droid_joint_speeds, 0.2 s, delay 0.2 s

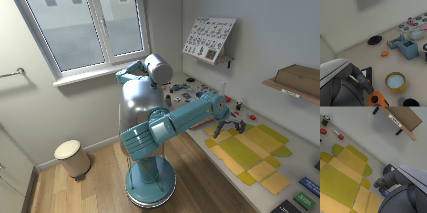R joints 59 132 -19 131 119 -56 23, 382 -385 1042, 0 0 -100, 100 0 0, 96, tips 15 -12 123, 21 106 124, 4 106 125. L joints 110 131 -90 84 119 -67 -26, 236 677 870, 11 -28 -95, -94 -35 0, 13, tips 17 -28 106, 17 -66 108, 6 -44 63. Torso joints 155. Base. Camera 20 -790 1541, 15 81 -57, 97 -24 -9

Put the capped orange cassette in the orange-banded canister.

[0.00, 0.00, 0.00, 0.00, 0.00, 0.00, 0.00, 0.00, 0.000, 0.000, 0.000, 0.000, 0.000, 0.000, 0.000, 0.000, 0.000, 0.00, 0.00, 0.00, -0.01, 0.00, 0.00, -0.01, 1.00, 0.000, 0.000, 0.000, 0.000, 0.000, 0.000, 0.000, 0.000, 0.000, 0.000, 0.000, 0.000, 0.00]
